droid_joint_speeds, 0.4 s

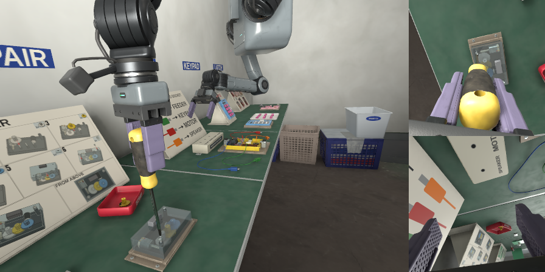R joints -24 4 -33 128 -18 -70 -7, 291 49 160, 35 51 -79, -82 58 0, 94. L joints -54 117 2 69 -40 32 -40, 393 700 198, 0 0 -100, 65 -76 0, 36. Torso joints 512. Base. Camera 309 1042 320, -3 -97 -25, -100 5 -7

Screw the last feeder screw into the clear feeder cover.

[0.00, 0.00, 0.00, 0.00, 0.00, 0.00, 0.00, 0.00, -0.15, -0.20, 0.51, -0.11, -0.43, -0.18, 1.82, 1.00, 0.000, 0.000, 0.000, 0.000]
